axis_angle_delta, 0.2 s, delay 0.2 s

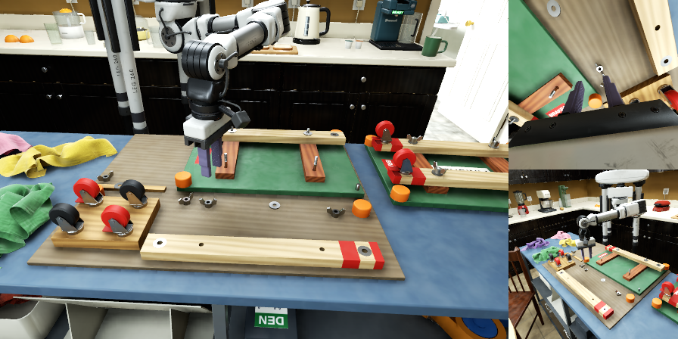R 770 -160 912, -1 0 -100, 54 -84 -1, 36. Base. Camera 1288 -400 1263, -70 47 -54, 55 83 2

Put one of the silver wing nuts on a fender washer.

position: 0.4 -1.7 -5.0; rotation: -0.50 0.06 -0.86 1.1
